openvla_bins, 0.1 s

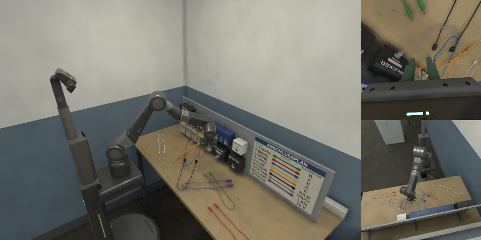R 186 215 1500, 1 65 76, -100 4 -2, 24. Base. Camera 1053, -3 -89 -45

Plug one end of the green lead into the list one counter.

133 138 123 127 115 121 56 128 128 128
